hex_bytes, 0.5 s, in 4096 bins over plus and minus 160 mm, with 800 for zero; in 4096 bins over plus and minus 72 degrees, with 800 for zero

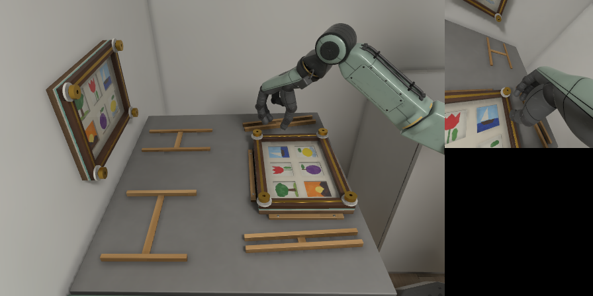R 128 445 746, -1 100 2, -74 -2 67, 34, tips 19 29 149, 31 82 150, 8 83 150, -13 48 80. Base. Camera 1306, -2 58 81, 100 4 0

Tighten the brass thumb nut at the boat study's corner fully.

95C9D4886803800713B45800800800800800800800800800800800800800800800
